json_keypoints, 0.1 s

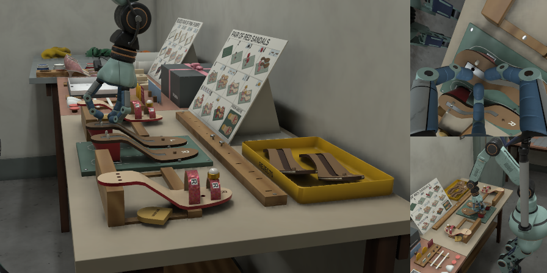R 317 63 78, -27 0 -96, 96 -2 -27, 20, tips 0 -18 133, 16 10 133, -16 9 133. Base. Camera 192 -1171 377, 28 92 -27, 96 -28 1
{"arm": {"points": [348.6, 63.1, 193.8, 297.1, 63.6, 83.5, 336.0, 62.9, 72.7], "thumb": [0.0, -18.1, 132.6], "index": [15.9, 9.5, 132.9], "middle": [-15.6, 9.2, 132.7]}, "base": [0.0, 0.0, 0.000]}

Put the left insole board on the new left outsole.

{"arm": {"points": [351.8, 63.3, 215.1, 305.7, 65.6, 102.4, 345.6, 63.1, 93.5], "thumb": [0.0, -18.3, 133.0], "index": [15.9, 8.5, 132.9], "middle": [-15.5, 9.2, 132.2]}, "base": [0.0, 0.1, 0.000]}
